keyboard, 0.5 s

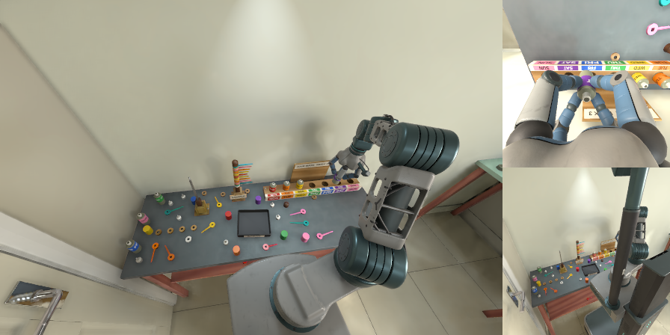R 418 632 542, -2 100 8, -80 -6 60, 27, tips 0 -22 157, 23 0 157, 0 24 157, -23 0 157. Base. Camera 788, 0 73 68, 100 0 0

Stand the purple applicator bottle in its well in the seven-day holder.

> d44 f36 w40 x15 index -1 0 0
